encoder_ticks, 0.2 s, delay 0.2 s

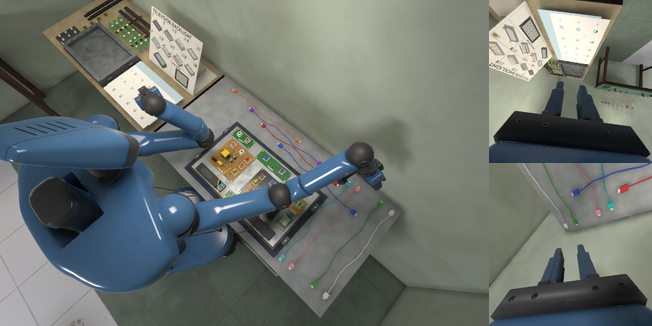R joints 29 76 63 -16 -111 -22, 659 -606 255, 26 -45 -86, 33 87 -35, 28. L joints -28 63 145 -123 -112 -26, 309 289 321, 14 81 -57, -99 14 -4, 28. Torso joints 417. Base. Camera 152 -516 1155, 24 31 -92, 71 -71 -6
2380,2914,2768,1864,786,1794,28,1726,2766,3693,652,769,1754,28,417,0,0,2048

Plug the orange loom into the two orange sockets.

2380,2922,2760,1864,785,1794,28,1727,2778,3686,651,771,1749,28,401,0,0,2048
